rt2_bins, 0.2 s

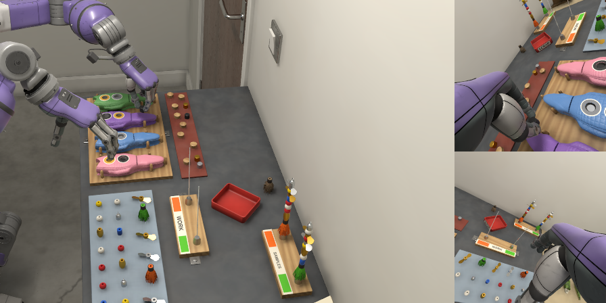R 521 -254 302, 0 0 -100, 100 0 0, 96, tips 15 -12 123, 21 106 124, 4 106 125, -13 107 122. L 556 172 92, 1 0 -100, -92 40 -1, 3, tips 15 -33 125, 16 -58 126, 6 -44 64, -10 -42 57. Base. Camera 828 -1165 1088, -2 76 -65, 100 7 6

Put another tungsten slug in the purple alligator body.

0 128 128 128 128 128 128 0 128 128 128 128 128 128 128 128 128 128 128 128 86 129 130 128 128 116 255 128 128 128 128 128 128 128 128 128 128 128 128 128 128 128
